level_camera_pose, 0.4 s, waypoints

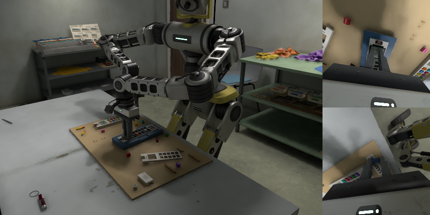R -151 504 1203, -1 100 0, 95 1 30, 23. L -144 487 928, 0 100 0, -65 0 76, 14. Base. Camera 1250, -1 38 93, 100 2 0
R462626551499600500595501530023 L464622482500600500435500576014 B500500500

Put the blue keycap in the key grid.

R462626550500600500595500530023
